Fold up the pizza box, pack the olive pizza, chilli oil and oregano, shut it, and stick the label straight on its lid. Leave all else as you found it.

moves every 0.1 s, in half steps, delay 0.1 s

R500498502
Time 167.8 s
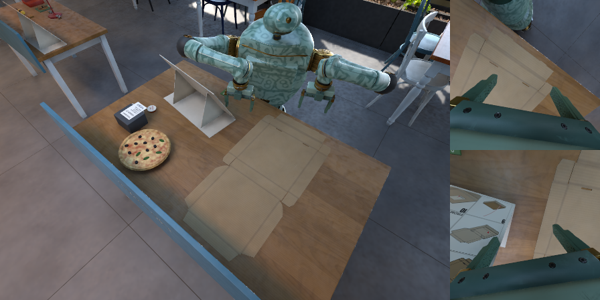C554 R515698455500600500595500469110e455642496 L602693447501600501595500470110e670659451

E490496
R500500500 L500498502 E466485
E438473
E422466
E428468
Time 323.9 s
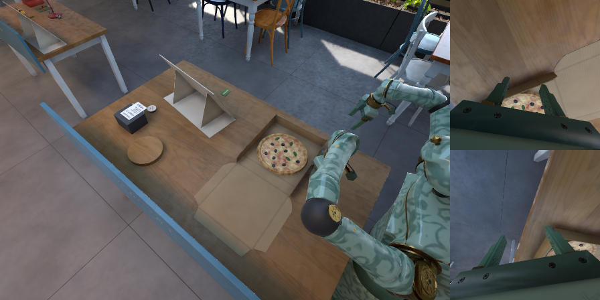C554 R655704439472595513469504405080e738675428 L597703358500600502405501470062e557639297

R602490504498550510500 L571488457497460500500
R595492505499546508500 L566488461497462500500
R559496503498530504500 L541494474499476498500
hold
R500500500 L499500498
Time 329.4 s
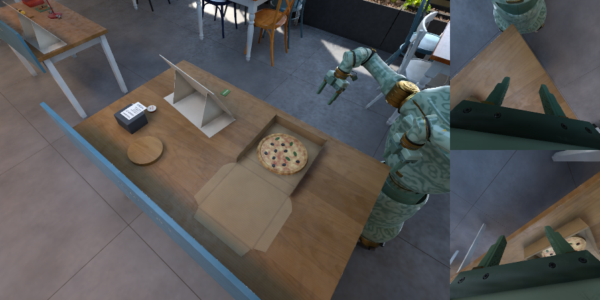C554 R624703478468594487537500407080e690677532 L666701376500600500501500400062e688630308

B502470513
B502468513
B502466514
B502464516
B502461517
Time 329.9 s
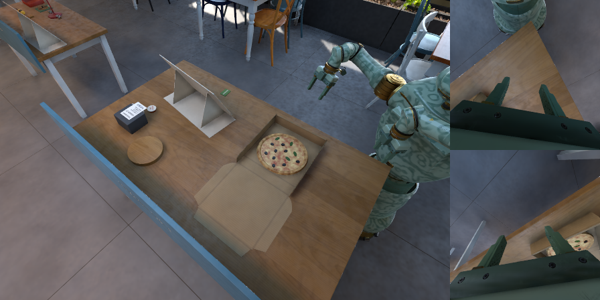C554 R613702489469594485542500409080e675677547 L661701389500600500507500400062e686630323

B503458517
B503457518
B503455519
B503453520
B503451521
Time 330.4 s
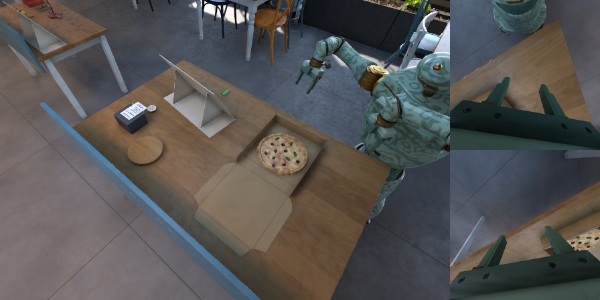C554 R600702500470594483548500412080e660677560 L654701403500600500513500401062e683630337

B503449522
B504447523
B504446523
B503445523
B503444524
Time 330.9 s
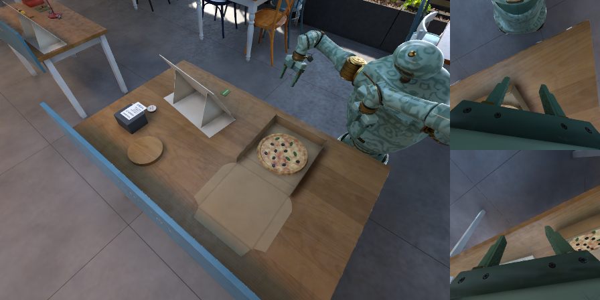C554 R578703514472594481556500417080e630677582 L641701423500600500522500403062e677630362

B504443525
B505441525
B504440525
B504439526
B504438527
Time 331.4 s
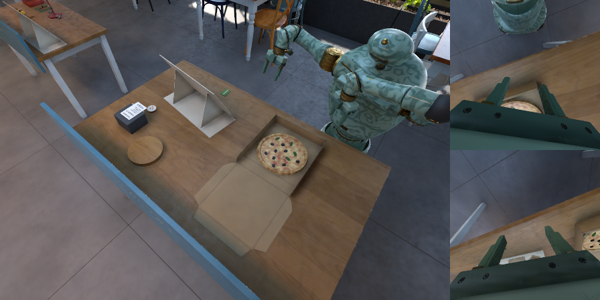C554 R556702527474594478564500423080e600677599 L627701443500600500532500405062e668630385

B504438526
B505436527
B505437527
B504437527
B504436527
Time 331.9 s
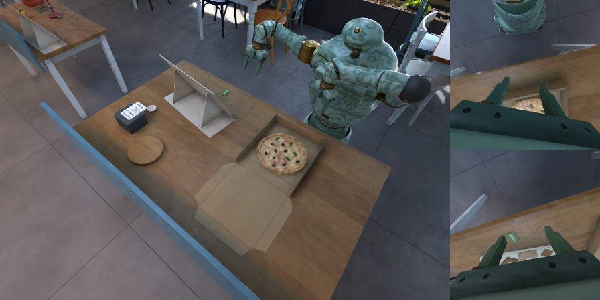C554 R530703537476594475572500430080e567677614 L610701461500600500542500409062e657630409

B505436527
B505436528
B505437527
B504437527
B504437527
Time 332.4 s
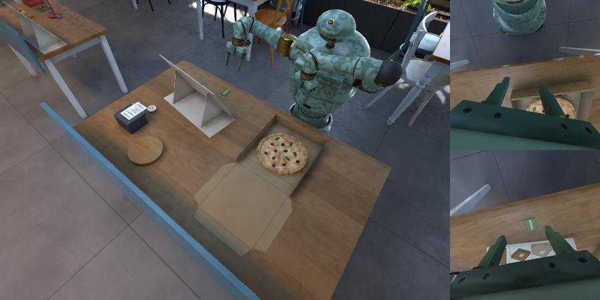C554 R503702546479594473579500438080e532677626 L591701478500600500551500414062e643630431

B504437526
B504437527
B505439526
B505439526
B504441525
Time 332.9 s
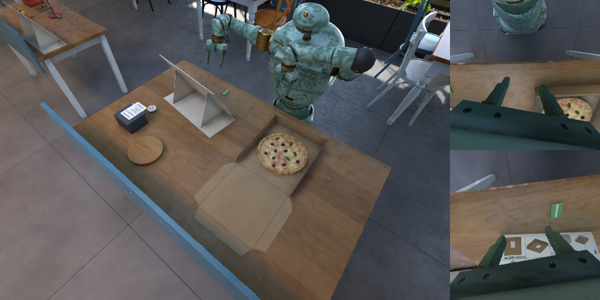C554 R479702551482594471584500446080e503677632 L572701492500600500559500419062e630630447

B504442525
B504443524
B504443524
B503445523
B503447523
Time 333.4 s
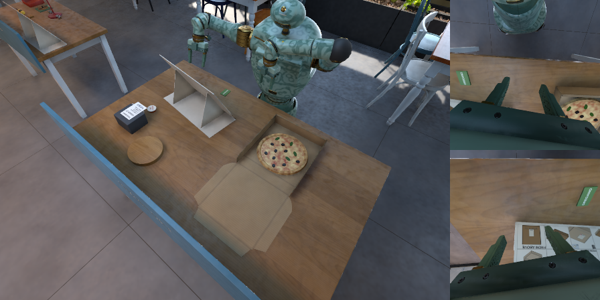C554 R453703553484594469589500454080e470677637 L552701503500600500566500425062e614630465

B504449522
B504451521
B503452521
B502454520
B503456519
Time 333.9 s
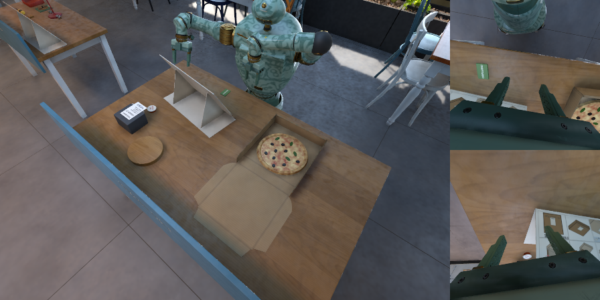C554 R430703553487594468593500462080e435677638 L532701513500600500573500431062e596630482

B503458517
B502459517
B502462516
B502465515
B502467515
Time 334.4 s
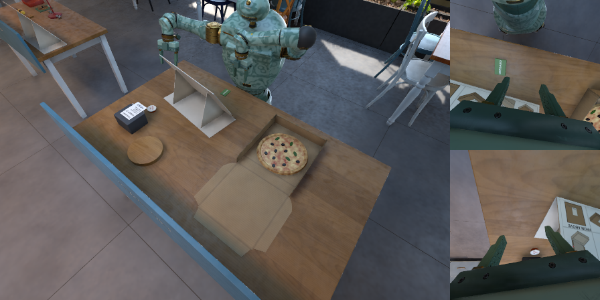C554 R414703553489594467595500467080e417677638 L519701518500600500576500436062e585630490

B502469513
B502471512
B502473511
B501477510
B501479509
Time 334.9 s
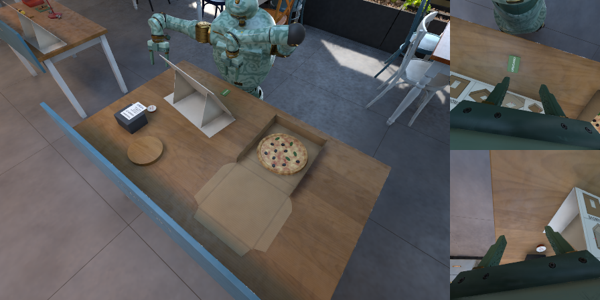C554 R400703551491594467596500472080e397677636 L507701522500600500580500440062e573630498

B501482508
B501485507
B501487505
B500490504
B500493503
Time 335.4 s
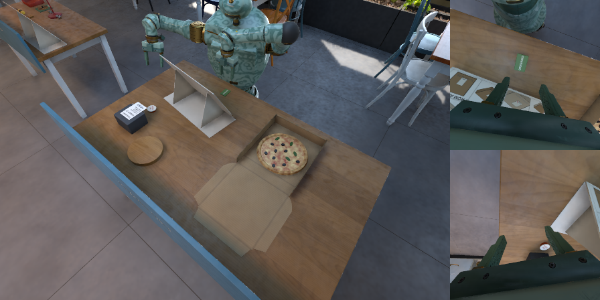C554 R394703550492594467597500475080e389677635 L501701523500600500581500441062e569630500

B500495502
hold
hold
hold
hold
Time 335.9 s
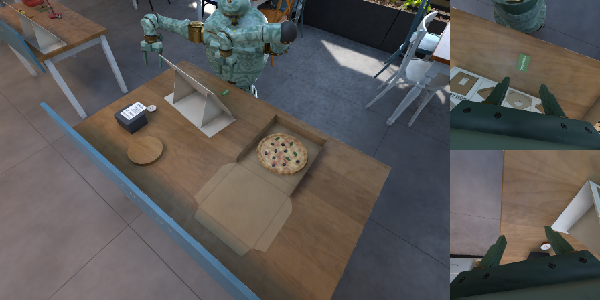C554 R393703550492594467597500475080e387677634 L500701524500600500581500442062e567630501

hold
R485508461 L501510504
R471516421 L500520506
R466520406500502500500 L499524504500502500500
R467518408 L500524506
R467516408499502503500 L501524508
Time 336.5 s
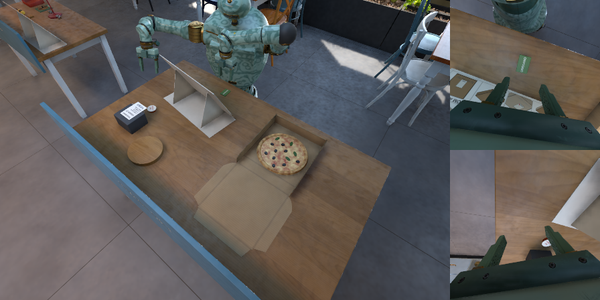C554 R387706533492594468597499474080e381675617 L500706525500600500581500441062e565631500

R469516409499502503492 L502524506500502500500
R478518412 L499522504
R491518419 L500520506
R509518428e500496433 L502520508
R526518435 L502520506500502500500
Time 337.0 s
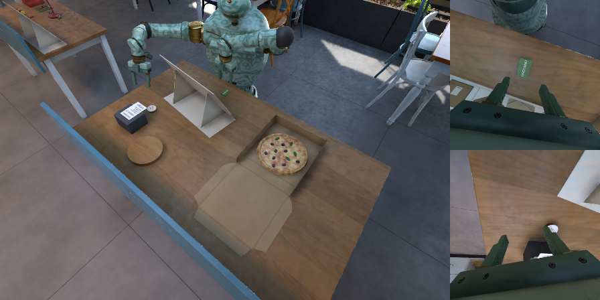C554 R381711512492594468596500474072e379676599 L500711526500600500580500441062e563634499

R536516440 L501518504
R543518444 L500518506
R543518444 L500518506
R541516449 L499516504
R526510469 L501510504
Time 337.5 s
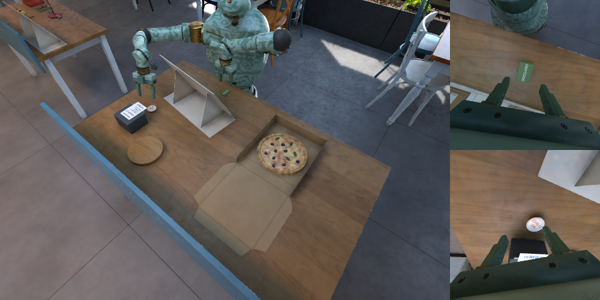C554 R391717495491594467596500474072e380676582 L500717527500600500580500440062e561636497

R510502491
hold
hold
hold
hold
L500500500
